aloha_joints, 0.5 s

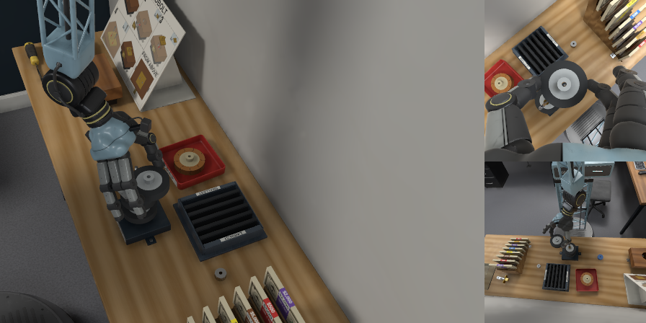R joints 4 40 8 144 47 -39 89, 528 -82 1042, 38 -37 -85, -70 -72 0, 83, tips 0 -56 176, 30 94 176, 0 50 178, -30 97 175. Torso joints 744. Camera 297 -812 1944, 37 57 -74, 89 -45 9
[0.078, 0.700, 0.140, 2.520, 0.815, -0.675, 1.559, 0.54, 0.000, -0.056, 0.176, 0.030, 0.094, 0.176, 0.000, 0.050, 0.178, -0.030, 0.097, 0.175, 0.744]

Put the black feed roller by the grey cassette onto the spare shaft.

[-0.107, 0.706, 0.183, 2.474, 1.164, -0.685, 1.545, 0.45, 0.000, -0.040, 0.175, 0.030, 0.095, 0.176, 0.000, 0.024, 0.174, -0.030, 0.095, 0.175, 0.744]
